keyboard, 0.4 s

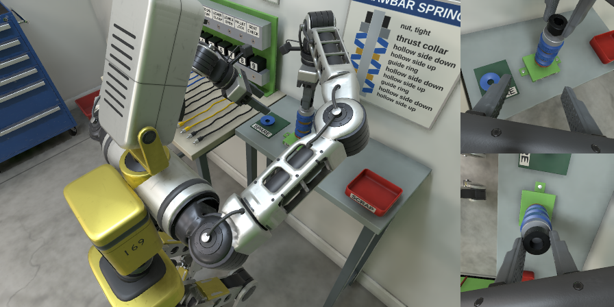R 185 503 676, 0 100 0, 44 0 90, 33. L 56 500 677, 70 70 10, 13 0 -99, 68. Base. Camera 676, -5 72 69, 100 7 0

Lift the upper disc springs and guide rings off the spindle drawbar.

R> d6 r16 s5 e30 j1 x10 L> d35 f52 s1 e5
